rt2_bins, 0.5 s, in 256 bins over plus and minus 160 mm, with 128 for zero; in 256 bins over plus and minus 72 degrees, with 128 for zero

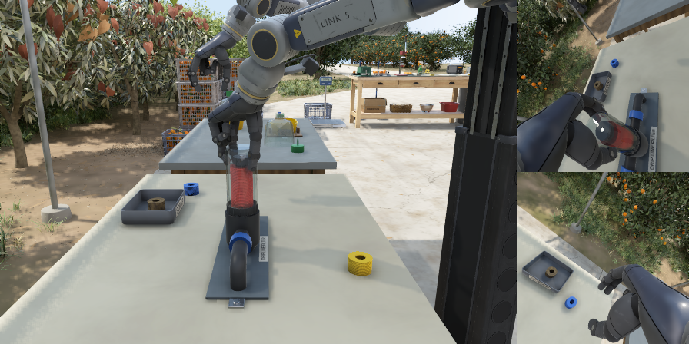R 489 -349 297, -1 0 -100, 94 -35 -1, 50, tips 15 14 124, 24 79 125, 6 80 125, -10 40 66, -21 40 59. L 515 5 186, 0 0 -100, -34 94 0, 50, tips 15 -15 125, 24 -80 125, 6 -79 125, -10 -42 56, -22 -41 51. Base. Camera 717 707 369, -31 -91 -27, -95 32 -1

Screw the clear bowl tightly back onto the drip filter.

0 128 128 128 128 128 128 123 128 128 128 128 128 128 128 128 128 128 128 128 128 128 128 128 128 128 128 128 92 163 128 128 128 128 128 128 128 128 128 128 128 128 128 128 128 128 128 128
